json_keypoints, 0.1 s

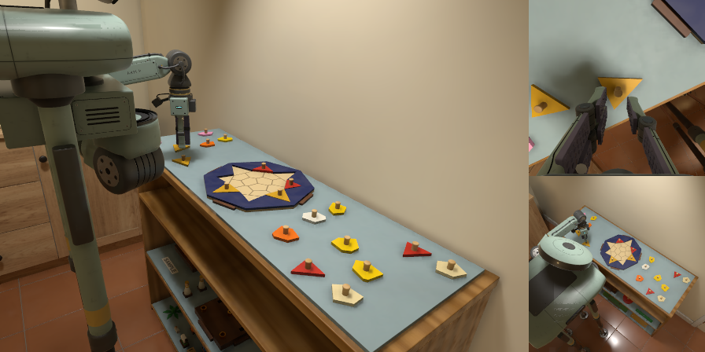R 460 300 83, 0 0 -100, -47 -88 0, 26. Base. Camera 71 -745 457, 52 75 -41, 84 -55 5
{"arm": {"points": [460.2, 300.4, 203.0, 470.4, 320.4, 82.9, 449.0, 279.9, 83.1]}, "base": [0.0, 0.0, 0.000]}

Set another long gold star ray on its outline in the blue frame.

{"arm": {"points": [460.2, 299.4, 195.0, 470.6, 319.3, 74.9, 448.9, 279.0, 75.1]}, "base": [-0.1, 0.0, 0.000]}
